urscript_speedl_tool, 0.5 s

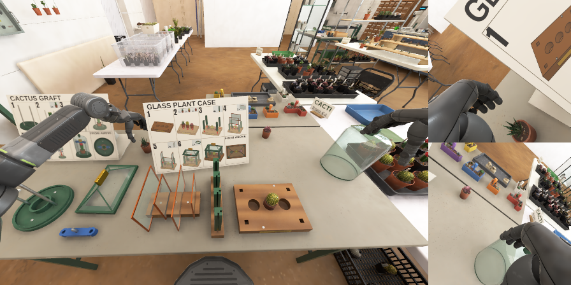R 463 275 278, 0 100 0, -1 0 100, 96, tips 15 -12 123, 21 106 124, 4 106 125, -13 107 122, -28 104 102. L -335 419 493, 0 100 0, -32 0 -95, 70, tips 15 -4 124, 21 -89 125, 4 -89 125, -12 -90 122, -27 -90 109. Base. Head -1 40. Camera 536, 0 69 72, 100 0 0

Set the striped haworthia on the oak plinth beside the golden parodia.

speedl(in_tool([0.000, 0.000, 0.000, 0.00, 0.00, 0.00]), a=5) # right
rq_move(0) # right
set_thumb([0.000, 0.000, 0.000]) # right
set_index([0.000, 0.000, 0.000]) # right
set_middle([0.000, 0.000, 0.000]) # right
set_ring([0.000, 0.000, 0.000]) # right
set_little([0.000, 0.000, 0.000]) # right
speedl(in_tool([0.002, -0.001, 0.075, 0.00, 0.00, 0.00]), a=5) # left
rq_move(155) # left
set_thumb([0.000, -0.035, 0.000]) # left
set_index([0.000, 0.036, 0.000]) # left
set_middle([0.000, 0.037, 0.001]) # left
set_ring([0.000, 0.033, 0.001]) # left
set_little([-0.001, 0.027, 0.002]) # left
set_base([0.000, 0.000, 0.000])
set_head([0.00, 0.00])
